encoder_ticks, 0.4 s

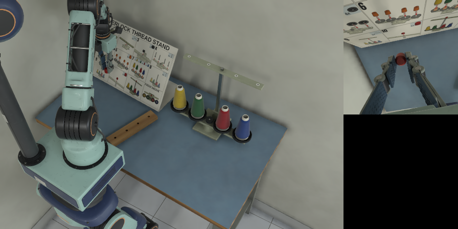R joints -28 43 7 93 -3 42 35, 480 309 906, 0 6 -100, 1 -100 -6, 23. Torso joints 396. Base. Camera -438 -669 2083, 54 37 -75, 56 -83 -1
1733,2535,2133,3109,2010,2531,2449,23,396,0,0,2048

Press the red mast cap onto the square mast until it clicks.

1856,2427,2139,3144,2024,2614,2327,12,396,0,0,2048
